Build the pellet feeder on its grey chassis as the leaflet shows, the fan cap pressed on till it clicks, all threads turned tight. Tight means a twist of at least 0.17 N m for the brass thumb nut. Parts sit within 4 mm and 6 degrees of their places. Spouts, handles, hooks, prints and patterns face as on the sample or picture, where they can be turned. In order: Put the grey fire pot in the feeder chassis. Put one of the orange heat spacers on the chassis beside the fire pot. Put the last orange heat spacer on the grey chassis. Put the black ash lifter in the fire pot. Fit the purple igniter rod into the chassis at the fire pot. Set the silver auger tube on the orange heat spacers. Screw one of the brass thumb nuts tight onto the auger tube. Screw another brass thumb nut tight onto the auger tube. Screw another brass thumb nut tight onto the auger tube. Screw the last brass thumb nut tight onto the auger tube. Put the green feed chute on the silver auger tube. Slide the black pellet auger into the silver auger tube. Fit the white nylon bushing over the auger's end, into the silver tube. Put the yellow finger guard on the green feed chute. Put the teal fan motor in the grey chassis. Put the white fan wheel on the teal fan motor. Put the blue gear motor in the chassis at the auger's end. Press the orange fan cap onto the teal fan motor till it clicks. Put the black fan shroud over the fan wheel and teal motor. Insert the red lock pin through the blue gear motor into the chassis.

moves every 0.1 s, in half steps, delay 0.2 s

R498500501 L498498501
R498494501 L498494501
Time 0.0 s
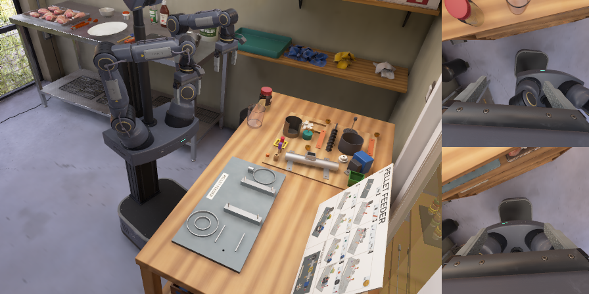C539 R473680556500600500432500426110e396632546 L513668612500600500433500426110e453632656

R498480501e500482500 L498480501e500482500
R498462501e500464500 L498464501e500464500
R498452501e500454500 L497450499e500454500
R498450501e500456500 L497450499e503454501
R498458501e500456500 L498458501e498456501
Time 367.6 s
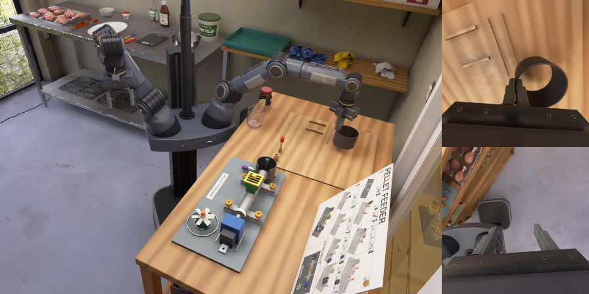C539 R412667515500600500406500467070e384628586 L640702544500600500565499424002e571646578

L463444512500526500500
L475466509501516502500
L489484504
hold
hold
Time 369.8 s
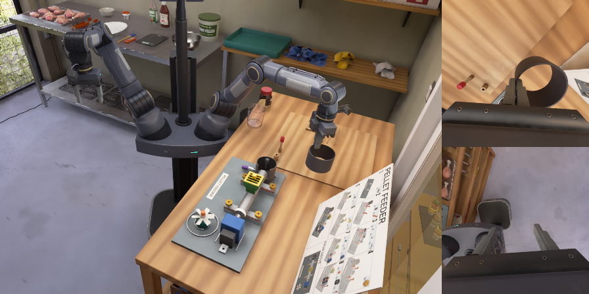C539 R381667519500600499400500496070e374628594 L599687485500600500518500402002e544636541

B523491441
B519494453
B512497470
B506499484
B507499484
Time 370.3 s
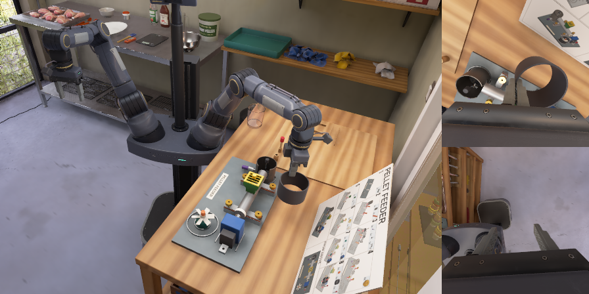C539 R361667524500600500401500516070e371628600 L568688447500600501498501400002e527636513

B513499469
B521499451
B526498440
B528498437
B527498440
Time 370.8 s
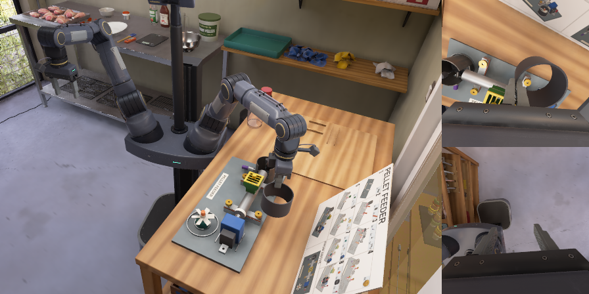C539 R355667529500600500404500526070e372628603 L552688431500600500487500401002e518637501

B521499454
B513499470
hold
hold
hold
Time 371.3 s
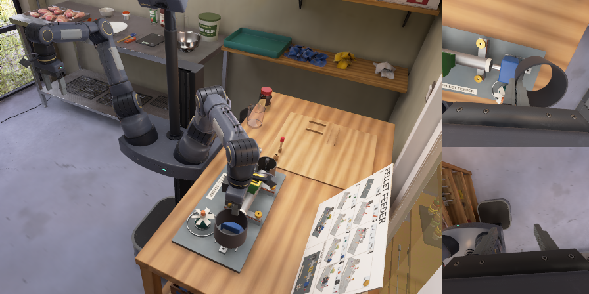C539 R342667536500600500410500543070e373629607 L519688405500600501470501405002e498636480

hold
hold
hold
hold
L489498522500514500500
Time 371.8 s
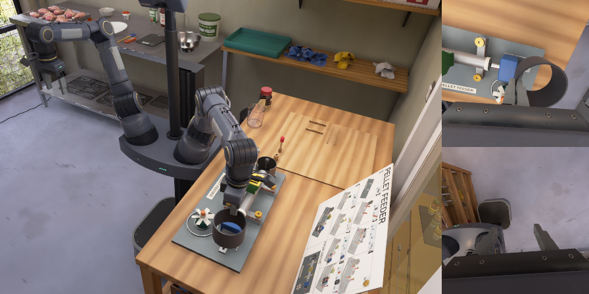C539 R343667537500600500410500544070e373628607 L519688405500600500469500405002e498637480

L477500541500532500500
L461500565498550501500
L455502578498562501500
L451506585500566500500
L455514580500564500500
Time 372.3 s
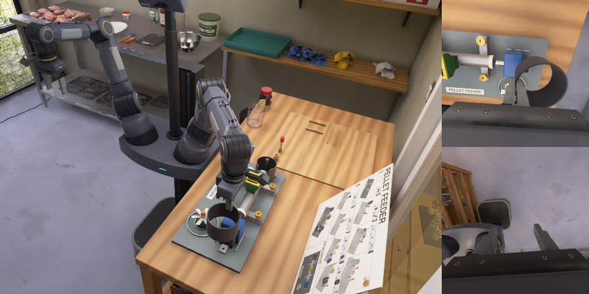C539 R343667537500600500410500544070e373628607 L515688412500600500452500413002e499631489

L470526556501544502500
L484534532501524502500
L493526513500510500500
hold
hold
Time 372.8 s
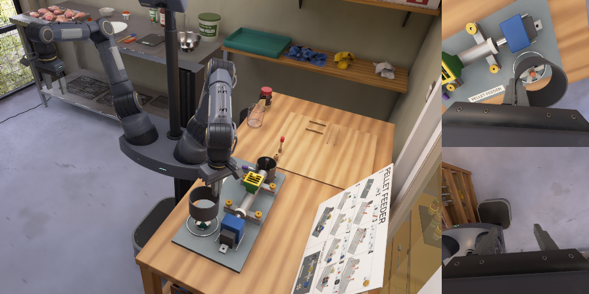C539 R343667537500600500410500544070e373628607 L505694428500600500418500443002e506624505

hold
L501506502
L502516499
L502530499
L500538500
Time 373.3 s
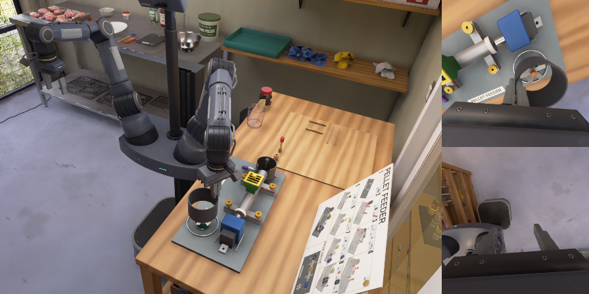C539 R343667537500600500410500544070e373628607 L505696428500600500417500444002e506624506

L501542502
L502542503
L502538503
L501534502
L501526502
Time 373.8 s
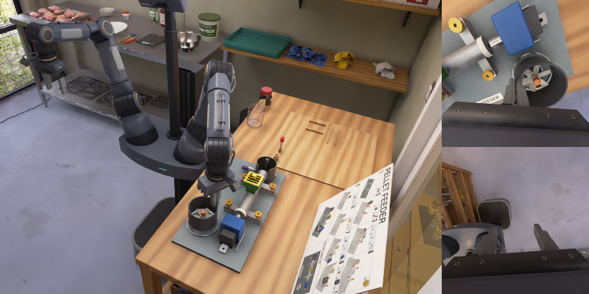C539 R343667537500600500410500544070e373628607 L505706428500600500417500444002e504624503

L501518502
hold
hold
hold
L501500502500500500518
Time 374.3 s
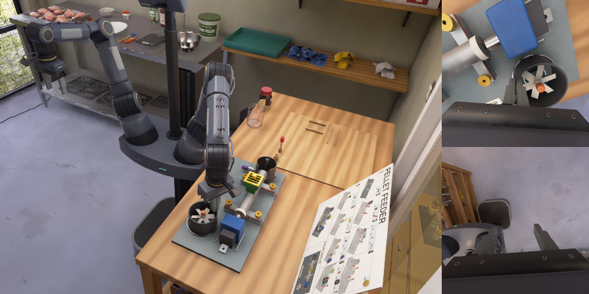C539 R343667537500600500410500544070e373628607 L505712428500600500417500444002e504625501

hold
hold
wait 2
L499498503
hold
hold
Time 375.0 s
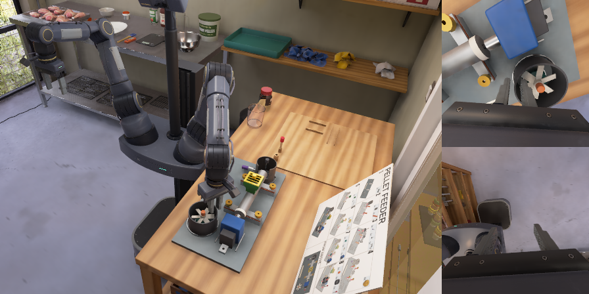C539 R343667537500600500410500544070e373628607 L505712428500600500417500444020e504625501

hold
L504476503
L507454505500498500500
L522438515500484500500
L542436527500470500500
L561434539500456500500
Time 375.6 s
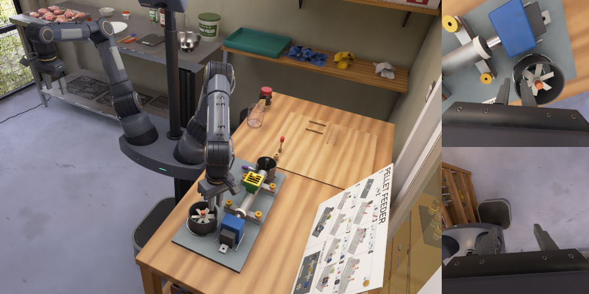C539 R343667537500600500410500544070e373628607 L506708428500600500418500443020e504625503

L571436545500448500500
L579440550500442500500
L580444553500440500516
L583456561500436500500
L584472568502434499500
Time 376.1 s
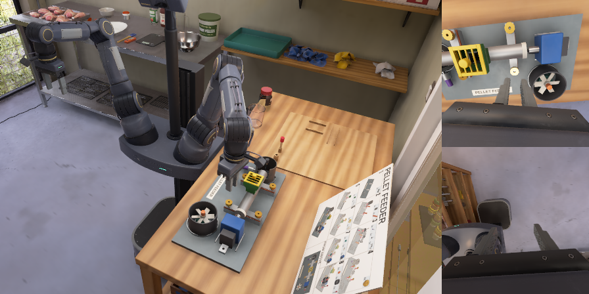C539 R343667537500600500410500544070e373628607 L520692437500600500445500417020e513623515

L582490573502432499500
L576500574500432500500
L570508580500432500500
L567512582502434499500
L563514584502432499500e517512566
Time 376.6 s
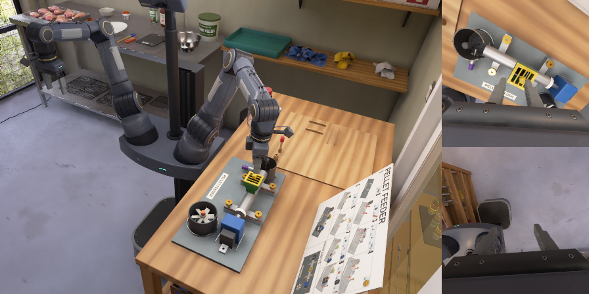C539 R343667537500600500410500544070e373628607 L541686455500600500501500400036e523624531

L560516586500432500500
L560520590500430500500
L559520589501432497500
L553518587501432497500
L547518588500432500500e478504547
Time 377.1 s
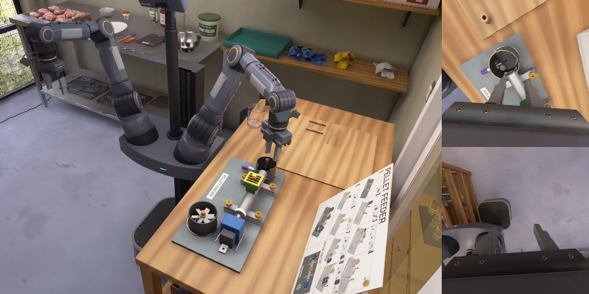C539 R343667537500600500410500544070e373628607 L557690476500600500558500419036e526627548

L539518590500434500500e477504545
L534518593500432500500e471502542
L531520595502432499500e464498534
L530520593500432500500e463498528
L529518589500434500500e467496519
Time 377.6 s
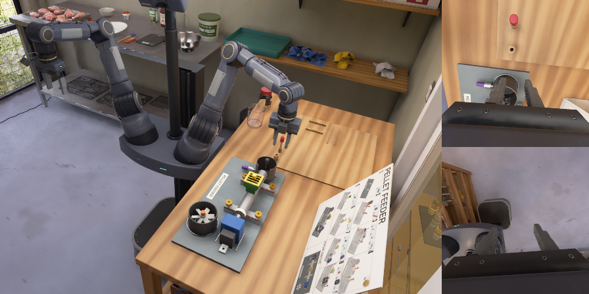C539 R343667537500600500410500544070e373628607 L569695499500600500594500466036e520628559

L528518587500436500500e470496512
L521514571502450499500e475496505
L514510549502464499500e485496502
L508504526502480499500e493496499
Le497498499
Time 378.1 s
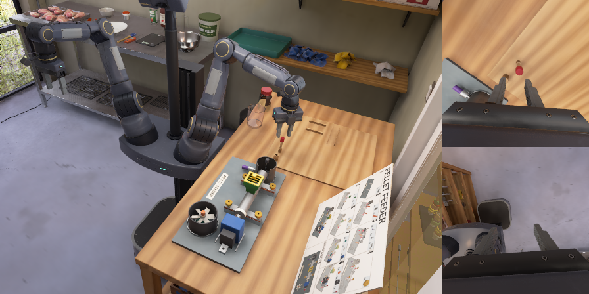C539 R343667538500600500410500544070e373628607 L576700522500600500598500522036e512627564

hold
hold
hold
hold
L501500497
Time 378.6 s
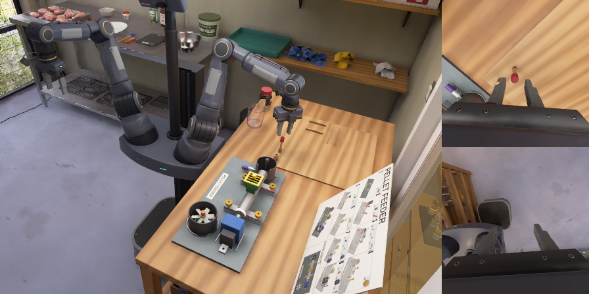C539 R343667538500600500410500544070e373628607 L577700525500600501595500530036e511627564

L501502497
hold
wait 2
L499516498
L497534499498502501500
L497540499
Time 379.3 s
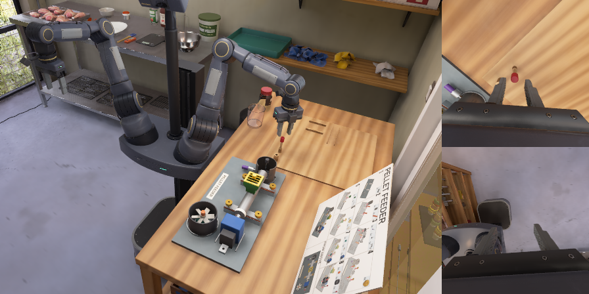C539 R343667538500600500410500544070e373628607 L577701525500600501595500530036e511627564

L499534498
L499520498
hold
hold
hold
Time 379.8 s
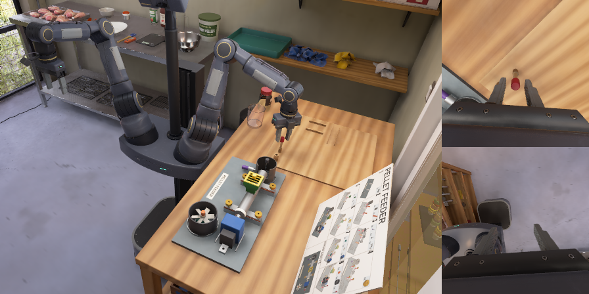C539 R343667538500600500410500544070e373628607 L577708524500600500596500529036e513627563

L500500500499500498464
hold
hold
hold
hold
hold
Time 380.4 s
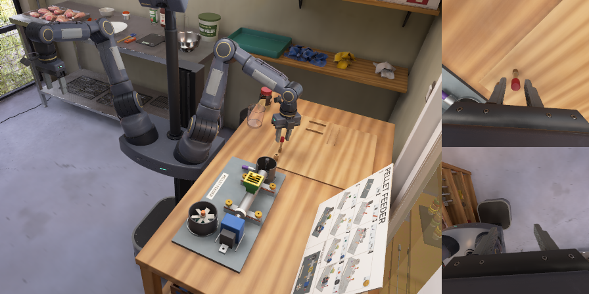C539 R343667538500600500410500544070e373628607 L576709524501600499596500529028e512627563

hold
hold
L500488500
L500470500
L499452498e491500505
L498440497e491500505
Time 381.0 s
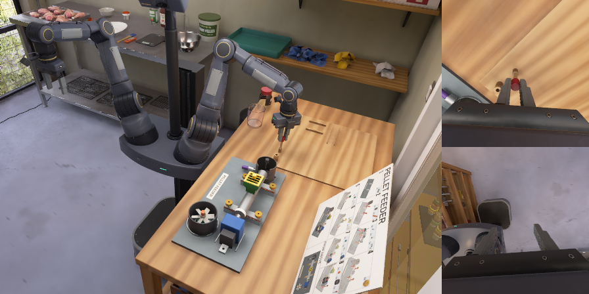C539 R343667538500600500410500544070e373628607 L577707524501600499596499529016e512627563

L488436479501504502500e493498499
L472442447501508502500e496494489
L458450418501514502500e501492481
L453452405500516500500e505492476
L454454406500516500500e509492472
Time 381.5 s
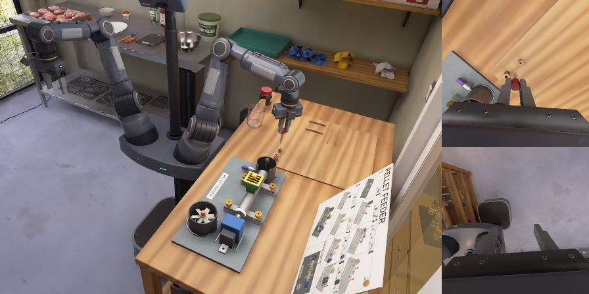C539 R343667538500600500410500544070e373628607 L573693517500600500597500526016e510626563

L453456407500516500500e512492468
L452456406500516500500e515492462
L452458406498516501500e517492456
L454460406498516501500e518494451
L454462406499516503500e517494445
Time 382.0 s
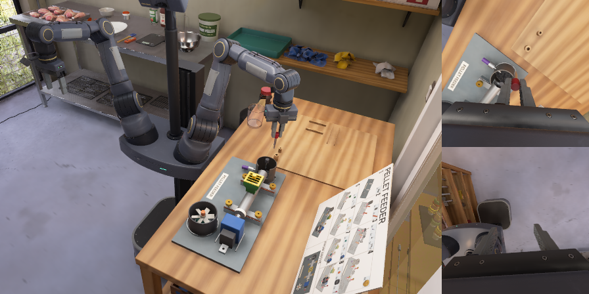C539 R343667537500600500410500544070e373628607 L561681493501600500599499512016e512624555

L451466404501516502500
L451468404500516500500
L450470402500516500500
L453470405498516501500
L451474401498518501500
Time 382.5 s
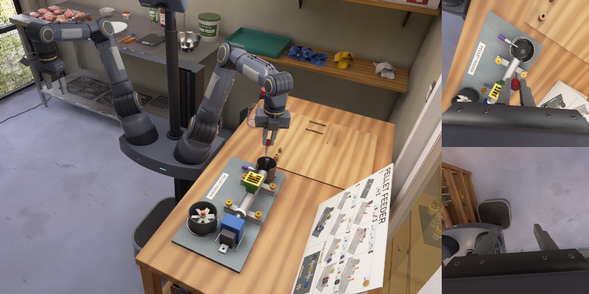C539 R343667537500600500410500544070e373628607 L549672468500600500600500497016e516622540

L451482404500518500500
L451498404500518500500
L451514401500516500500
L451526401498516501500
L452532406498516501500
